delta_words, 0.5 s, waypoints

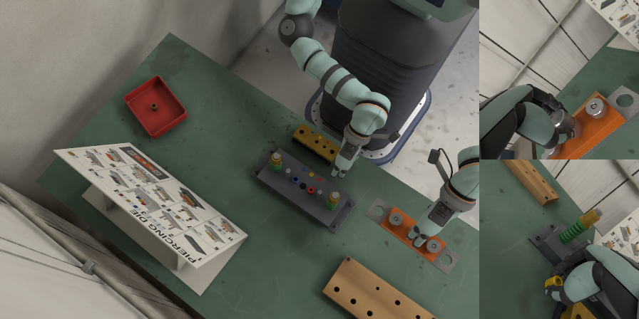R 194 1273 418, 0 100 0, -60 0 -80, 12, tips 13 27 105, 17 52 105, 3 51 106. L 305 1060 212, -5 100 -6, 61 8 79, 16, tips 12 -25 104, 19 -55 105, 3 -51 105. Base. Camera 1303, -6 94 33, 100 6 0

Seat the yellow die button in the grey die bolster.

R left 50 up 30 near 20 tipaway 0 close 12t500506498i500497499m500497499 L up 8 away 2 tipaway 0 close 15t503475490i498517493m500507497 B500500500
